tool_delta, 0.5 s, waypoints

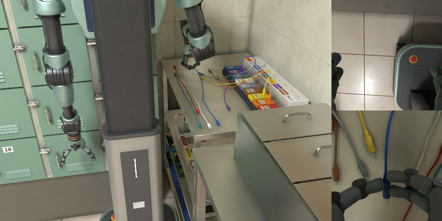R 127 705 1713, 13 99 5, -88 13 -45, 4, tips 0 -12 130, 12 8 130, -12 10 131. L -462 1033 1362, -6 99 14, 99 3 16, 126, tips 0 75 145, 12 -74 147, -12 -74 147. Base. Camera 1641, -1 49 87, 100 3 0

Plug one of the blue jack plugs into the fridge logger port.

R551412412547536436496t500509495i500493497m500492496 L500500500500500500500 B500500500
